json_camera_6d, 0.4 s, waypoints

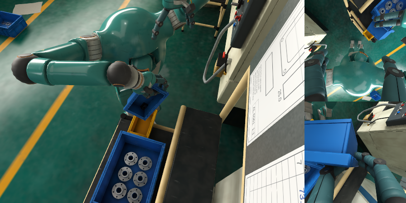R 30 -49 756, 53 13 84, 66 -68 -31, 4, tips 0 -12 145, 12 4 145, -12 12 146. L 74 -256 689, -1 54 84, -88 39 -26, 126, tips 0 75 145, 12 -74 147, -12 -74 147. Camera 956, 0 -54 -84
{"right": {"position": [0.030, -0.049, 0.756], "rotation": [-0.534, -0.718, 0.447, 0.658, -0.685, -0.315], "gripper": 0.004, "thumb": [0.000, -0.012, 0.145], "index": [0.012, 0.004, 0.145], "middle": [-0.012, 0.012, 0.146]}, "left": {"position": [0.074, -0.256, 0.689], "rotation": [0.467, 0.746, -0.475, -0.884, 0.390, -0.256], "gripper": 0.126, "thumb": [0.000, 0.075, 0.145], "index": [0.012, -0.074, 0.147], "middle": [-0.012, -0.074, 0.147]}}

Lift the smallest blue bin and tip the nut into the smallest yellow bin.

{"right": {"position": [0.020, -0.033, 0.829], "rotation": [-0.438, -0.888, 0.140, 0.728, -0.442, -0.524], "gripper": 0.000, "thumb": [0.000, 0.014, 0.130], "index": [0.012, -0.011, 0.137], "middle": [-0.012, -0.010, 0.135]}, "left": {"position": [0.074, -0.256, 0.689], "rotation": [0.466, 0.746, -0.475, -0.885, 0.390, -0.256], "gripper": 0.126, "thumb": [0.000, 0.075, 0.145], "index": [0.012, -0.074, 0.147], "middle": [-0.012, -0.074, 0.147]}}
